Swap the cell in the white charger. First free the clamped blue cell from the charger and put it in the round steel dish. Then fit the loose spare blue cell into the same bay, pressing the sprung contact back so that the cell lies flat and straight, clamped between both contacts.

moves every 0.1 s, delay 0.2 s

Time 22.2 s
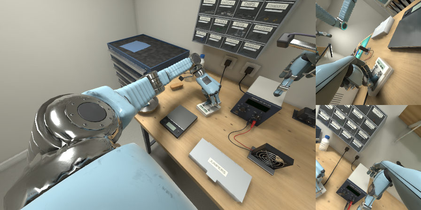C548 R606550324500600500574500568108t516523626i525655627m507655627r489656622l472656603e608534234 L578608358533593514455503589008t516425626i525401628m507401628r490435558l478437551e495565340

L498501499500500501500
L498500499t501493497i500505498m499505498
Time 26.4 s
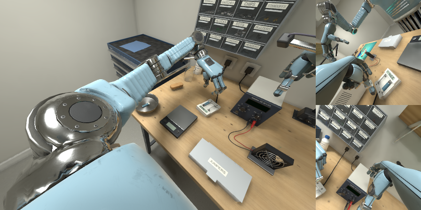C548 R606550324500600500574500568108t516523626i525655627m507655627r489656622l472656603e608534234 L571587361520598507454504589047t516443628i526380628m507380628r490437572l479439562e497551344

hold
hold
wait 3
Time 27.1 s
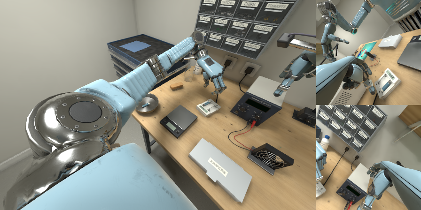C548 R606550324500600500574500568108t516523626i525655627m507655627r489656622l472656603e608534234 L571587361520598507454504589046t516442628i526380628m507380628r490437572l479439562e497551344

hold
hold
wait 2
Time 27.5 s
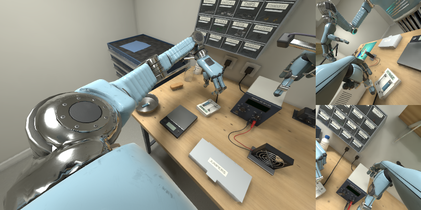C548 R606550324500600500574500568108t516523626i525655627m507655627r489656622l472656603e608534234 L571587361520598507454504589046t516442628i526380628m507380628r490437572l479439562e497551344

done
